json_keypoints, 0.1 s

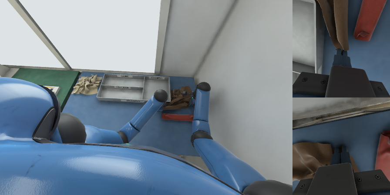R 578 -200 14, 0 0 -100, -97 -22 0, 6. L 448 42 55, 14 3 -99, -96 -23 -14, 3. Base. Camera 93 20 791, 49 15 -86, 29 -96 0
{"right": {"points": [577.6, -199.9, 133.9, 590.3, -197.3, 13.9, 565.2, -203.1, 13.9]}, "left": {"points": [432.2, 38.6, 174.3, 437.6, 39.7, 53.9, 459.3, 44.8, 57.0]}, "base": [0.0, 0.0, 0.000]}

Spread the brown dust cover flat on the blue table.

{"right": {"points": [578.1, -200.2, 128.6, 591.2, -197.2, 8.6, 564.6, -203.3, 8.7]}, "left": {"points": [432.9, 38.3, 173.9, 438.7, 39.5, 53.6, 459.4, 44.4, 56.5]}, "base": [-0.1, 0.0, 0.000]}
